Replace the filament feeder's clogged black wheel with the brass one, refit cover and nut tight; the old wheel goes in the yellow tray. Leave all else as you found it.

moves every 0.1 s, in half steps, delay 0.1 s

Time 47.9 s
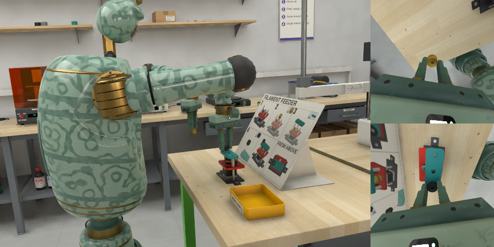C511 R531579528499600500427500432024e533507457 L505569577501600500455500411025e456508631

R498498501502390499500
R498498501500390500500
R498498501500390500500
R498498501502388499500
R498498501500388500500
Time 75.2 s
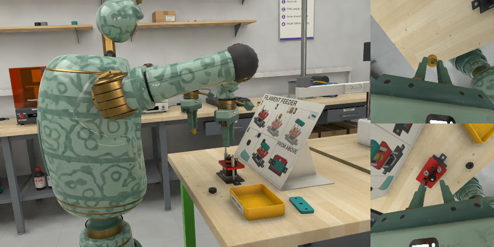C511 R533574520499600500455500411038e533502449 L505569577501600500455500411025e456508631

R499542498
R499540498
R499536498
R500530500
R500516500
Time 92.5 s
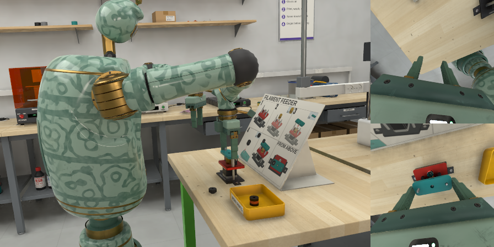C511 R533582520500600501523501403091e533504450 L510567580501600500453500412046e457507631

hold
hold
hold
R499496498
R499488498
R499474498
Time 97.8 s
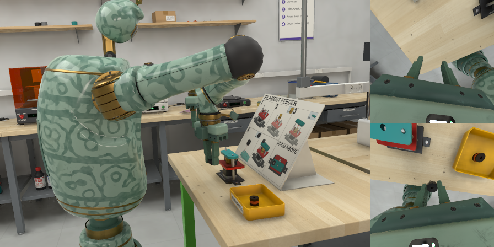C511 R516575493500600501558501418024e529495426 L510566580501600500453501412046e457507631

R543472603500496500500
R542488606502496499500
R541496600502496499500
R538502592501496497500
R528510570
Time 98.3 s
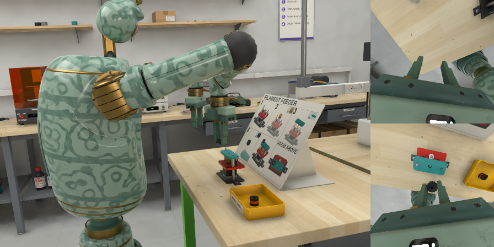C511 R526569517499600500561501421024e531494447 L510567580501600500453501412046e457507631

R519516545
R510520520
R503524505
R500516500502500499500
hold
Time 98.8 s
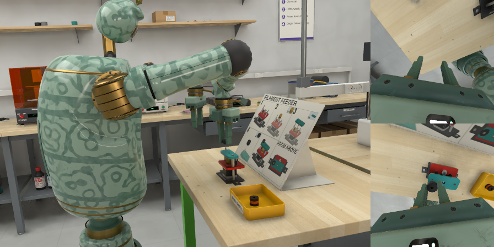C511 R531574528500600500561500421024e531498458 L511567580501600500453501412046e457507631

hold
hold
hold
R500500500
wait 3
R500504500
R500508500
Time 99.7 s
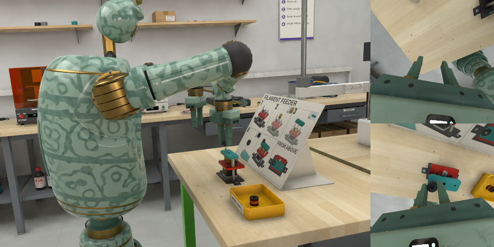C511 R531575528500600501562501421024e531499458 L510567580501600500453500412046e457507631

R499510498
R499508498
R499508498
R498508501
R498508501
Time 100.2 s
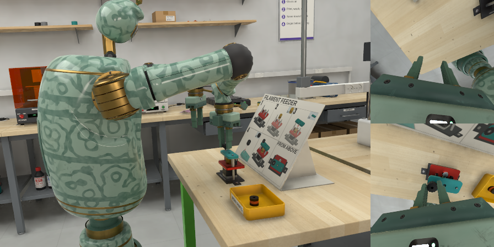C511 R531578528500600501561501421024e531500458 L510567580501600500453500412046e457507631

R500508500
hold
hold
hold
R500504500500544500500
R500504500500588500500
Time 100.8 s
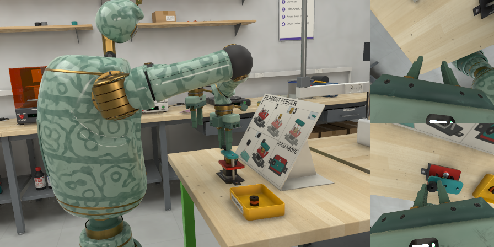C511 R531579528500600501558500419024e531501458 L510567580501600500453500412046e457507631

R500504500501604502500
R500504500501604502500
R500504500500606500500
R500504500500604500500
R500504500500606500500
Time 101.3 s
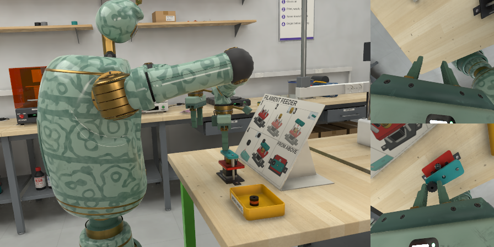C511 R531579528500600500477500403024e532503458 L510567580501600500453500412046e457507631

R499504498502606499500
R499504498502606499500
R499504498500604500500
R499504498500606500500
R499504498502606499500
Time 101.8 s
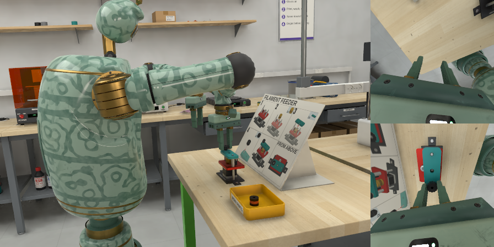C511 R531579528500600500406500466024e532506457 L510567580501600500453500412046e457507631

R499504498502606499500
R499504498500606500500
R499504498500604500500
R496504498500604500500
R496504498500606500500
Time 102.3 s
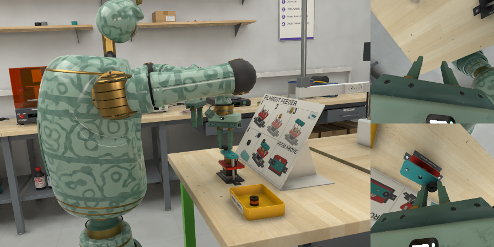C511 R531579528499600500419499559024e533511456 L510567580501600500453500412046e457507631

R496504498500604500500
R496504498500606500500
R496504498500606500500
R497504499500606500500
R497504499500606500500
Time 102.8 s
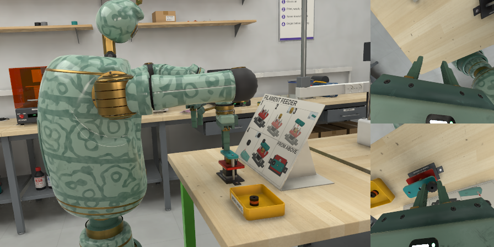C511 R531579528499600500503500600024e533516455 L511567580501600500453500412046e457507631

R496504500500606500500
R496504500500606500500
R496504500500606500500
R496504500500606500500e497536499
R496504500500604500500
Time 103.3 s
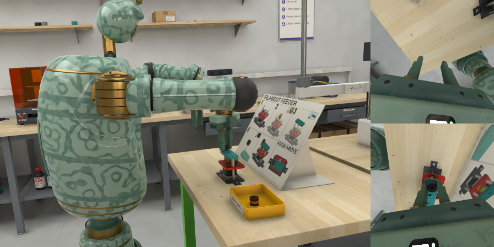C511 R531579528499600500590500544024e533524455 L511567580501600500453500412046e457507631

R496504500500598500512
R496504500500562500500
hold
R500500500502504499500
hold
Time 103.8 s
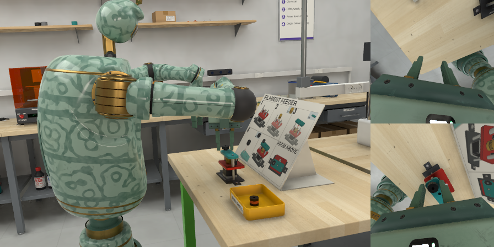C511 R531579528499600500599501488036e533528455 L510567581501600500453500412046e457507631

R499498498500500500500
hold
hold
hold
R500500500500454500500
R500500500500408500500
